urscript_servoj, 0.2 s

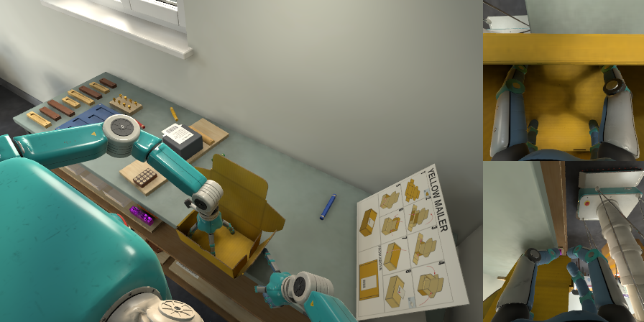R joints 40 90 -74 122 -77 35 72, 320 -318 857, 8 52 -85, -69 64 32, 20, tips 0 -17 123, 17 0 123, 0 17 124, -97 0 108. L joints 85 3 -98 71 88 -65 -51, 383 -73 812, 0 0 -100, 73 69 0, 126, tips 0 73 123, 73 0 123, 0 -73 123, -73 0 123. Torso joints 476. Base. Camera -2 -419 1699, 59 37 -72, 56 -83 3
servoj([0.7046, 1.5672, -1.2869, 2.1217, -1.3395, 0.6078, 1.2540]) # right
rq_move(214) # right
set_thumb([0.000, -0.017, 0.123]) # right
set_index([0.017, 0.000, 0.123]) # right
set_middle([0.000, 0.017, 0.124]) # right
set_ring([-0.097, 0.000, 0.108]) # right
servoj([1.4854, 0.0481, -1.7051, 1.2397, 1.5368, -1.1388, -0.8828]) # left
rq_move(0) # left
set_thumb([0.000, 0.073, 0.123]) # left
set_index([0.073, 0.000, 0.123]) # left
set_middle([0.000, -0.073, 0.123]) # left
set_ring([-0.073, 0.000, 0.123]) # left
set_torso([0.476])
set_base([0.000, 0.000, 0.0000])

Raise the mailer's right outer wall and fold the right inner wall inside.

servoj([0.7070, 1.5231, -1.2392, 2.0435, -1.1529, 0.6638, 1.1085]) # right
rq_move(215) # right
set_middle([0.000, 0.016, 0.123]) # right
set_ring([-0.100, 0.000, 0.105]) # right
servoj([1.4694, 0.0398, -1.7188, 1.2264, 1.5240, -1.1226, -0.8844]) # left
rq_move(19) # left
set_thumb([0.000, 0.068, 0.125]) # left
set_index([0.063, 0.000, 0.126]) # left
set_middle([0.000, -0.066, 0.126]) # left
set_ring([-0.069, 0.000, 0.124]) # left
set_base([0.000, 0.000, 0.0004])
